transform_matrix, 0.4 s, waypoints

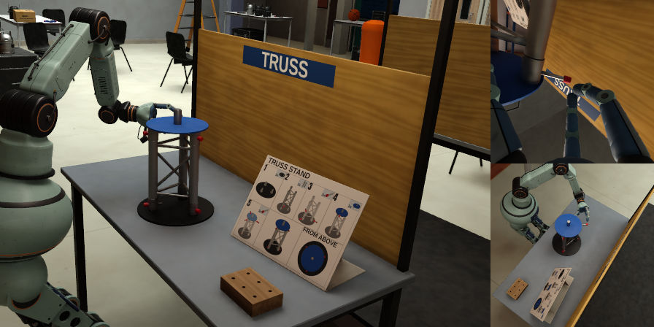R 521 7 1003, 59 -81 -3, 80 58 15, 74, tips 0 -115 124, 9 5 147, -8 5 147. Base. Camera -665 -1384 1484, 70 63 -33, 68 -73 6
matrix: 0.103 0.800 0.591 0.521 0.113 0.581 -0.806 0.007 -0.988 0.150 -0.030 1.003; gripper: 0.074; thumb: 0.000 -0.115 0.124; index: 0.009 0.005 0.147; middle: -0.008 0.005 0.147
base: 0.000 0.000 0.000

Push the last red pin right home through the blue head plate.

matrix: 0.103 0.799 0.592 0.540 0.114 0.582 -0.805 -0.020 -0.988 0.150 -0.031 1.002; gripper: 0.073; index: 0.008 0.005 0.147
